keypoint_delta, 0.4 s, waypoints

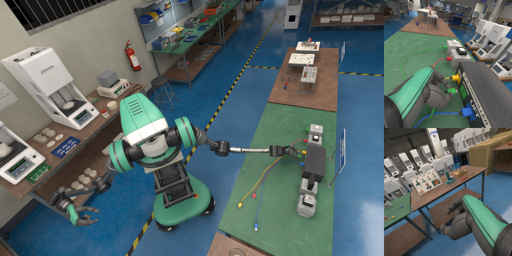R -649 885 391, 77 61 19, 25 -1 -97, 18, tips 15 24 124, 15 70 125, 6 43 74, -10 40 66, -21 39 60. L 515 1127 798, 66 70 -29, -37 -3 -93, 0, tips 14 -37 122, 16 -60 124, 7 -45 63, -10 -42 56, -22 -42 51. Base. Camera 1170, -12 68 72, 98 18 0

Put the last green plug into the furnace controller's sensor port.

R500500500t500500500i500500500m500500500r500500500l500500500 L502500497502500505499500497t506463480i509539476m500500500r500500500l501501501 B500500500
